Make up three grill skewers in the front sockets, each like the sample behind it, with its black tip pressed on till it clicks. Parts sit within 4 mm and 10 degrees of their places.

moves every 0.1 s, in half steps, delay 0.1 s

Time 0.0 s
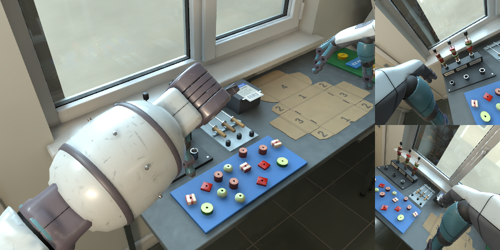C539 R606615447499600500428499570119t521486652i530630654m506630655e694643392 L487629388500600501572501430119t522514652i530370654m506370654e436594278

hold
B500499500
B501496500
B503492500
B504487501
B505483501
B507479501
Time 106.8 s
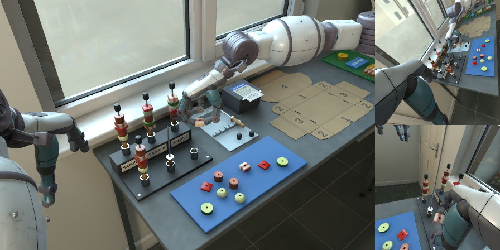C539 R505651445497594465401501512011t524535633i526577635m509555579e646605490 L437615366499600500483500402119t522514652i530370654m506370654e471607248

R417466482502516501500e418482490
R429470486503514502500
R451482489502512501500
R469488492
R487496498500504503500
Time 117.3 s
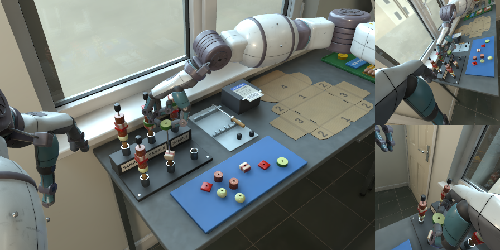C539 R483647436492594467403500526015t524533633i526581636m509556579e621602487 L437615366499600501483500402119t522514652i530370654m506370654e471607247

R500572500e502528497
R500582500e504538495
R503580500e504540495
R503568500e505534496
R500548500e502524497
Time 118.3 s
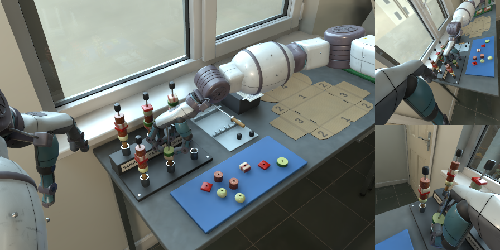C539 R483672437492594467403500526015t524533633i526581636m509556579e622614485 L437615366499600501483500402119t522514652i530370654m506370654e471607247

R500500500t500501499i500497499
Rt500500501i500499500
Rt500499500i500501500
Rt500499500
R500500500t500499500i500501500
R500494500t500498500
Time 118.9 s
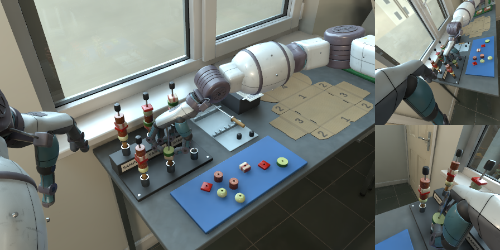C539 R483672437492594467403500526017t524532634i526583636m509556579e622614485 L437615366499600501483500402119t522514652i530370654m506370654e471607247

R500476500t500494500i499505500m500500501
R500456500t500490501i499510499m500499506
R502428501t499491505i498511502m500500507e503462507
R505410504t499496503i498506502m500500507e504452508
R508400503i499502502m500500507e504448508
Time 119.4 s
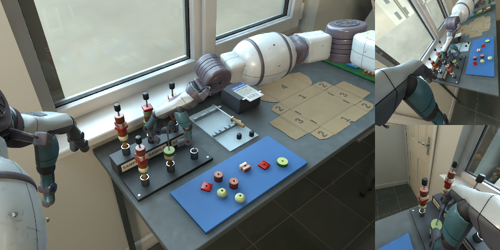C539 R484660437491594467403500526033t524521637i524594637m509555585e622609486 L437615366499600501483500402119t522514652i530370654m506370654e471607247

R514406498t500501499m500499506e507454507
R529428491500496500500m499500505e523466509
R546458481500494500500e533480509
R563494471498490499500m500500501e549498511
R574526462498488499500e553514509
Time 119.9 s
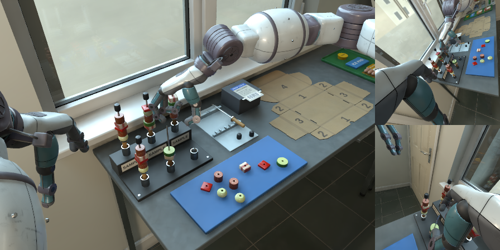C539 R492642434492594468403500523032t523522636i524595638m508555593e627599489 L437615366499600501483500402119t522514652i530370654m506370654e471607247

R577550465498486499500e559524508
R574564470498486499500e558530505
R564576477498486499500e555536503
R555586483498486499500e547540500
R547592490498488499500e540540497
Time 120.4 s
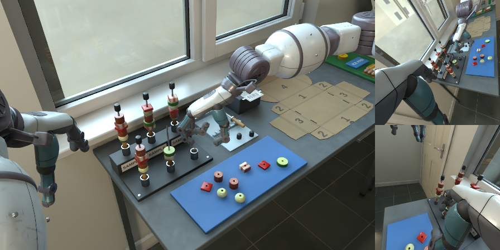C539 R511658425496594466401500511032t523522636i524595638m509554593e642605490 L437615366499600501483501402119t522514652i530370654m506370654e471607247

R540592497500488500500e535536496
R533584499499490502500e528532496
R527572500497492500500
R520550500498494499500
R511530498500496500500
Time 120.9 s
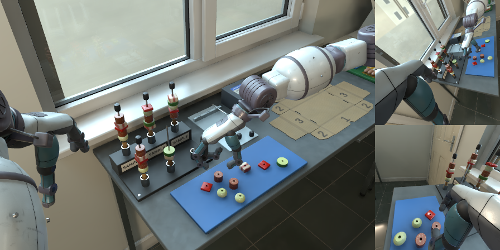C539 R521680425499594465400500501032t523522636i524595638m509554593e651615489 L437615366499600501483500402119t522514652i530370654m506370654e471607248

R504514498
hold
hold
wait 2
R496512502501500498500t501504497i501496497
R492524501t501505497i501495497
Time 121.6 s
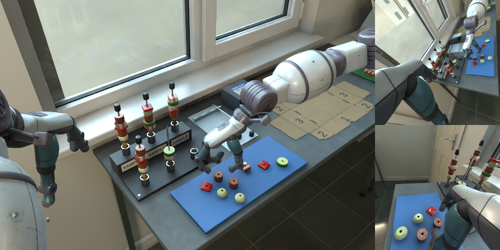C539 R522682424499594465400499500032t523522636i524595638m509554593e652617489 L437615366499600501483500402119t522514652i530370654m506370654e471607248

R492532501i501495498
R494532501t500502499i500496499
R497524500i501495500
R500516500t500502500i501495500
R500508500t500504500i500495500
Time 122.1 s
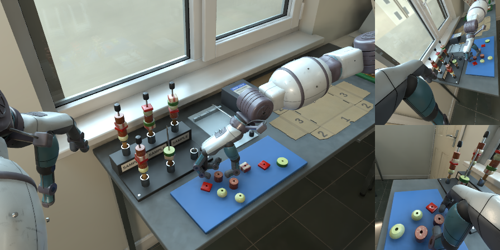C539 R520690425500594466400500500023t524527633i525587635m509554593e650621488 L437615366499600500483500402119t522514652i530370654m506370654e471607248

Rt500504500i500495500
Rt500504500i500495500
Rt500503500i500495500
Rt500503500i501495500
Rt500503500i501495500
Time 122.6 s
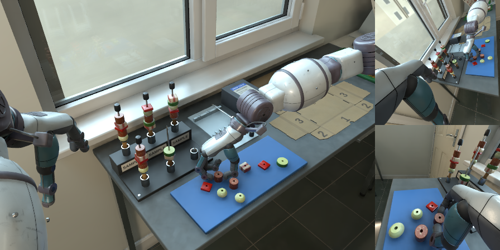C539 R520691425500594466400500500014t524532633i526579635m509554593e650621488 L437615366499600501483500402119t522514652i530370654m506370654e471607248

R502496501t500500499i500499500
R500490500t500501499i500499499m500500499
R500474500t500503498i500497498m500500496e498482503
R499458502500502500500t501505499i501496498e499476504
R487446511500506500500i501496498m500500496e496476505
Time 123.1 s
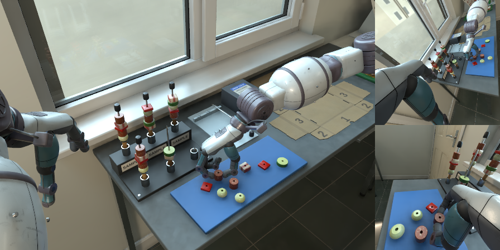C539 R520688425500594466400500500011t524534633i526577635m509554591e650619488 L437615366499600500483500402119t522514652i530370654m506370654e471607248

R475440517500508500500t500505499i501494498m500500496e486472505
R461434526500508497500m500500496
R451430534501510498500i501494498m500500496
R446428537500512500500m500500496
R447428536500512500500
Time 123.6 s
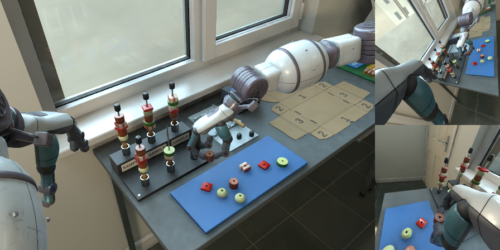C539 R512671430498594466400501508009t524536633i527576635m509555584e646612489 L437615366499600500483500402119t522514652i530370654m506370654e471606247

R446428537500512500500m500500496e462464502
R447430533500512500500e460464501
R442432529502512501500e457468498
R439438523502512501500m500501499e449470495
R441450514502510501500
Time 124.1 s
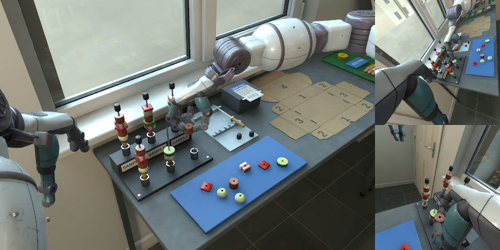C539 R497652440494594466402501519009t524536633i527576635m509555579e635603490 L437615366499600500483500402119t522514652i530370654m506370654e471607247

R446462506502508501500
R460474501502506501500
R476484500500504500500
hold
hold
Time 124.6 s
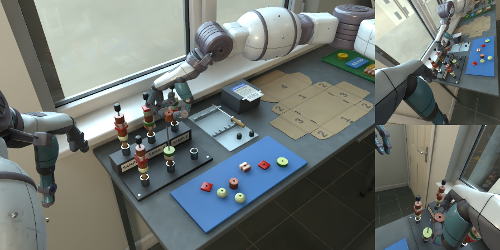C539 R485642441492594467403501525009t524536633i527576635m509555579e624599488 L437615366499600500483500402119t522514652i530370654m506370654e471607248

R500500500
hold
hold
hold
R499500492
R496500482
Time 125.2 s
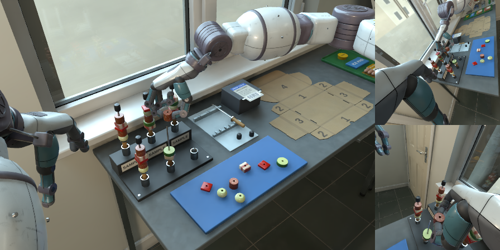C539 R484642441492594467403501525009t524536633i527576635m509555579e624599488 L437615366499600501483500402119t522514652i530370654m506370654e471607247

R495502476
R495504476
R496506485
R497510493
R501514498
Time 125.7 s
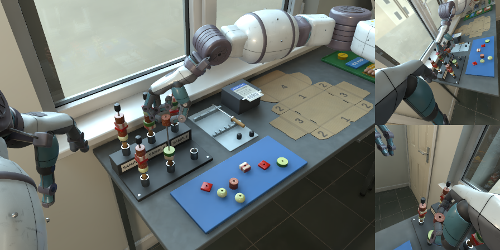C539 R483643436492594467403501525009t524536633i527576635m509555579e621600487 L437615366499600500483500402119t522514652i530370654m506370654e471607247

R500520500e504506501
R500530500e504508501
R500544500e503518500
R500564500e504532498
R500574500e502536497
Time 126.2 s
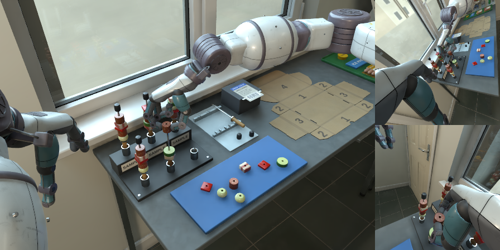C539 R483650436492594467403501525009t524536633i527576635m509555579e621602487 L437615366499600500483500402119t522514652i530370654m506370654e471607247

R500570500e501534496
R501558498e502528497
R500540500
R500526500
R500512500
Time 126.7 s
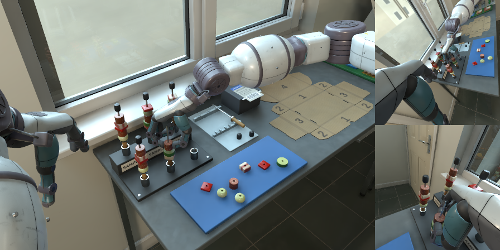C539 R483667436492594467403501525009t524536633i527576635m509555579e621610486 L437615366499600500483500402119t522514652i530370654m506370654e471607248

hold
hold
R500498500t500502499i500497499
Rt501500500i500499500
Rt500499500i500501500
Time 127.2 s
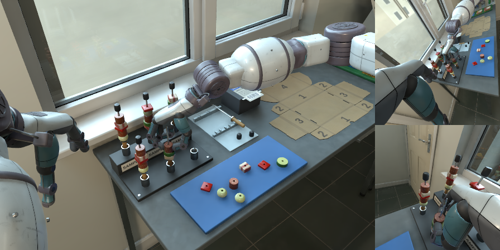C539 R483668436492594467403501525010t524536633i526577636m509555579e621611486 L437615366499600501483500402119t522514652i530370654m506370654e471607248

hold
R500498500t499499500i500501500
R500494500t500498500
R500476500t500494500i500505499m500500501
R500454500t500491500i499511499m500499506
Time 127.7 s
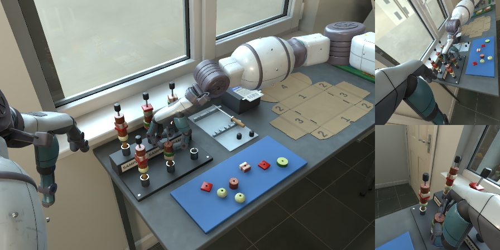C539 R483667436492594467403501525013t524533633i526579636m509556579e621611486 L437615366499600500483500402119t522514652i530370654m506370654e471607248

R496426499t500490501i498512499m500500507e496460505
R496410495t498492505i498511503m500500507e492450504
R502416487500498500500t499496504m500500507e493456503
R512438479500494500500t500499502m500499506
R529466469500484500500t501500499m500500505
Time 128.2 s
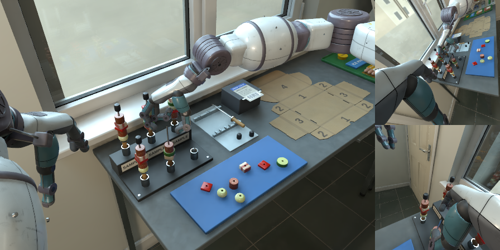C539 R483647434492594467403501524033t523521637i524594638m509555589e621602487 L437615366499600501483500402119t522514652i530370654m506370654e471607248

R544490460500472500500
R559510449500466500500m500500501e530508507
R569518442498464499500e533512506
R572522438498462499500e531518505
R572526438497462500500e529522504
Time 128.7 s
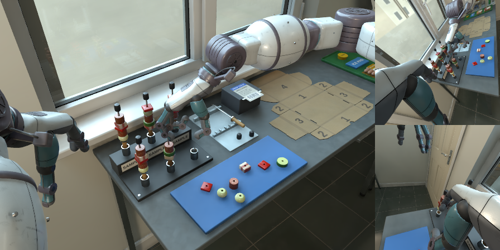C539 R498647421501594466400500497032t524521636i524594638m509554593e627601488 L437615366499600501483500402119t522514652i530370654m506370654e471606247

R571530443498462499500e525524503
R568534450498462499500e522526501
R563540457498460499500e516530499
R560546465498460499500e514532498
R557556472498462499500e511534495
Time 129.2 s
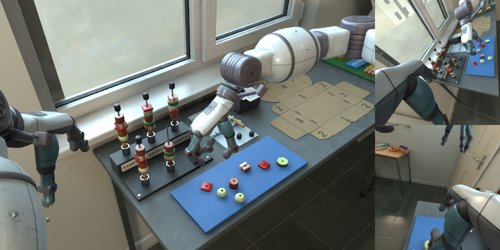C539 R517656407512594469407500462032t524521636i524594638m509554593e633608489 L437615366499600501483500402119t522514652i530370654m506370654e471607247

R551560480498462499500
R548568488498462499500
R545572496498464499500
R539570501498468499500
R529562504498472499500
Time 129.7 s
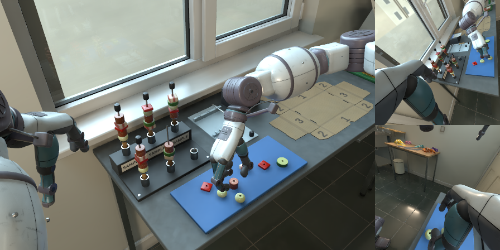C539 R531673404522594474426499433032t524521636i524594638m509554593e637618487 L437615366499600501483500402119t522514652i530370654m506370654e471607247

R519546504501480498500e494516495
R511528505501488498500
R505512504500494500500
hold
hold
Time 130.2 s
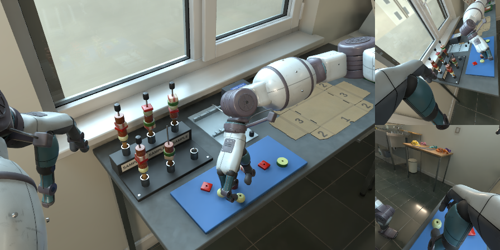C539 R535682405526594477436499423032t524521636i524594638m509554593e637624486 L437615366499600501483500402119t522514652i530370654m506370654e471607247

hold
hold
R497512498501500498500t500504497i500496497
R495526494t500505497i501495497
R496536492t500505498
R497536493i500496500
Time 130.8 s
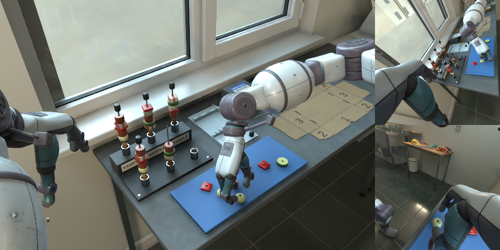C539 R534686404526594478436500424026t524525634i525590635m509554593e635625485 L437615366499600500483500402119t522514652i530370654m506370654e471607247

R498530496i500495500
R498518499i500495500
R500508500t500504500i500495500
Rt500504500i500495500
R500502500t500504500i500495500
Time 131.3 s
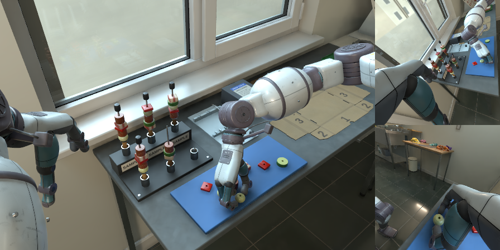C539 R534692403526594478436500424019t524529634i526583635m509554593e635629484 L437615366499600501483500402119t522514652i530370654m506370654e471607248

R500500500t500503500i500495500
R500496500t500503500i501495500
R500490500t500504500i501495500e498488503
R500472500500502500500t500500499i500499499
R499452502500508500500t500502498i500497498m500500497
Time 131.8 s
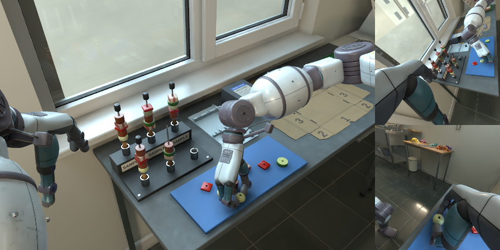C539 R534690403526594478435500424012t524533634i526578636m509554593e635628484 L437615366499600501483500402119t522514652i530370654m506370654e471607247

R498432503500520500500t501504497i501496497m500499496
R494420508500532500500m500500496e528454516
R478420524500536500500t500505499i501494498m500500496e524452515
R460430535500536500500m500500496e512458511
R447440546500536500500m500500496e504464508
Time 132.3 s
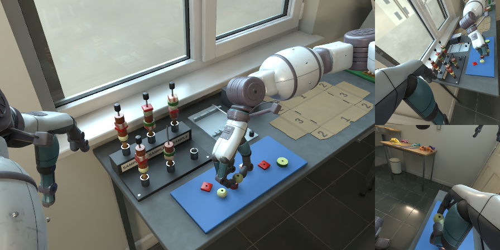C539 R530671407520594472419500442011t524535633i526578635m509554587e640618488 L438615366499600501483500402119t522514652i530370654m506370654e471607247

R442442549500536500500m500500496e498466506
R441444551500536500500e494466505
R441444551500536500500m500500496e489466505
R441444551502536501500e488466503
R439446550502536501500e483466503
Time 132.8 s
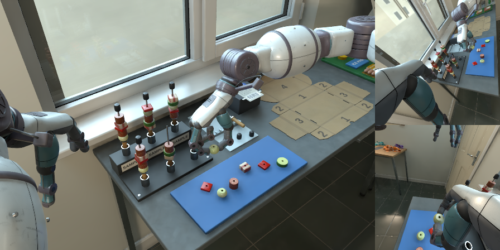C539 R514655420510594467404501472011t524535633i526578635m509554581e638608489 L437615366499600500483500402119t522514652i530370654m506370654e471607247

R436452550502538501500m500501498e482468502
R436460550502538501500e474472498
R432470550502536501500e468476497
R432480547502536501500e462480495
R436490545502532501500e465488494
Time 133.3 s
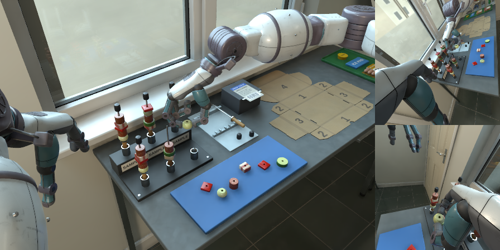C539 R494643435498594465401501510011t524535634i526578635m509555579e630599489 L437615366499600500483500402119t522514652i530370654m506370654e471607247

R444498536502526501500e467494494
R460502525502520501500
R474502516502512501500
R490504507502506501500
hold
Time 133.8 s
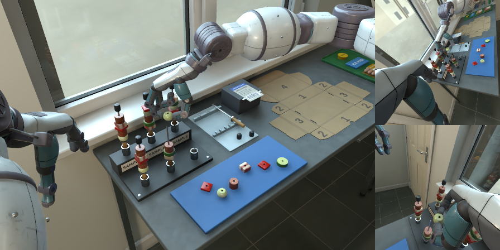C539 R484643442492594466403501525011t524535634i526578635m509555579e624598488 L437615366499600500483500402119t522514652i530370654m506370654e471607248

hold
R500500500
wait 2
R499500492
R497500480
R496502475
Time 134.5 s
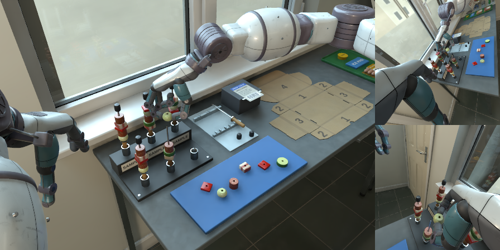C539 R484643441491594467403500526011t524535634i526578635m509555579e624598488 L437615366499600500483500402119t522514652i530370654m506370654e471607247

R495504476
R496506485
R499510494
R501514498
R500520500
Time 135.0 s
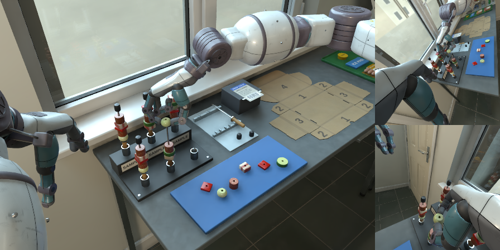C539 R483645436492594467403500526011t524535634i526578635m509555579e621599487 L437615366499600501483500402119t522514652i530370654m506370654e471607247

R500536500e503514500
R500552500e501518498
R500560500e500526497
R500562500e504530498
R500552500
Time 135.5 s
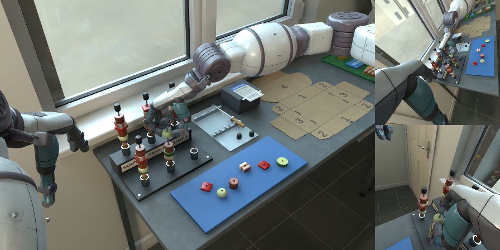C539 R483657436492594467403501526011t524535634i526578635m509555579e621604487 L437615366499600500483500402119t522514652i530370654m506370654e471607247

R500532500
hold
R500504500
hold
hold
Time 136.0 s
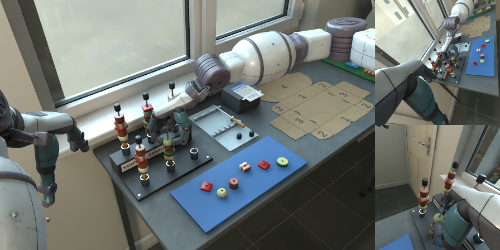C539 R483663436492594467403500526011t524535633i526578635m509555579e622608486 L437615366499600501483500402119t522514652i530370654m506370654e471607247

R500500500t501503499i501495498
R500498500t500501500i500498500
Rt500499500i500501500
hold
Rt500499499
R500494500t500499500i500501500
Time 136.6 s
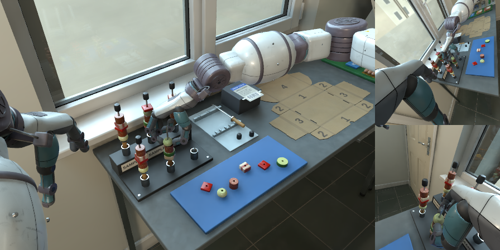C539 R483663436492594467403500526013t524533634i526579636m509555579e622608486 L437615366499600501483500402119t522514652i530370654m506370654e471607247

R500478500t500497500i500503500
R503464502t500492501i499509499m500499504
R519464511t500491500i499511499m500498508
R540476519t498491505i498511502m500498509e541480512
R566492521500508500500t499495504i498507503m500500508
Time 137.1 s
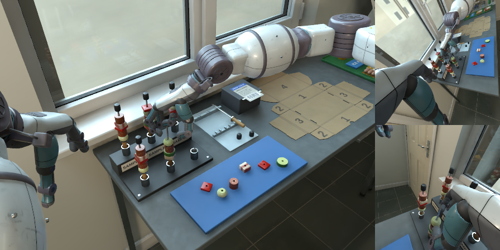C539 R486656438491594467403500526027t524524634i525590635m509553585e624605487 L437615366499600501483500402119t522514652i530370654m506370654e471607247

R586506518500516500500t500498502m500501506
R596518510500520500500t501500499
R600524505500522500500m500501502
R599532500498522499500e594510504
R597536496498522499500e590510498
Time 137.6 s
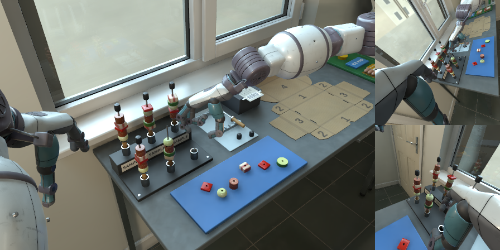C539 R510660441485594469409499542033t524521637i524595638m509554592e647606490 L437615366499600501483501402119t522514652i530370654m506370654e471607247

R595540492498522499500m500500501e584516494
R593542491501522498500e580518491
R593546488501522498500e580522489
R593544488500522500500e576516484
R593544488498522499500
